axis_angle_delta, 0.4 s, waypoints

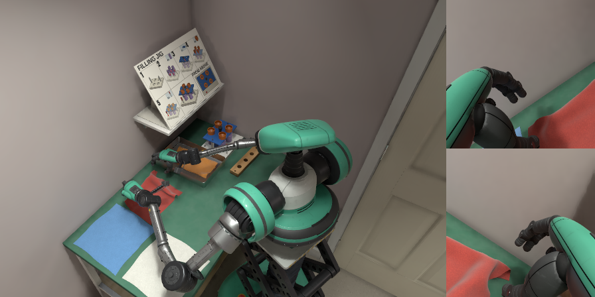R 630 235 90, 34 28 -90, 81 40 43, 56, tips 15 12 125, 24 82 126, 7 83 125, -10 40 66, -21 39 59. L 566 407 90, 45 0 -90, -88 -21 -44, 56, tips 15 -11 124, 24 -83 125, 6 -83 125, -10 -40 66, -22 -39 60. Base. Camera -395 659 1273, 56 -44 -70, -61 -79 1

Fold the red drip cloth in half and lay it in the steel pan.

right position: -2.7 -0.5 -0.7; rotation: -0.57 0.82 -0.01 6.3; gripper: 6.2; thumb: 0.0 -0.3 0.0; index: 0.0 0.3 0.0; middle: 0.0 0.3 0.0; little: -0.1 0.0 0.0
left position: -2.7 -0.1 -0.7; rotation: -0.02 0.94 -0.35 6.4; gripper: 6.1; thumb: 0.0 0.2 0.0; index: 0.0 -0.2 0.0; middle: 0.0 -0.2 0.0; ring: 0.0 0.0 -0.1; little: 0.0 0.0 0.0
base: 0.0 0.0 0.0
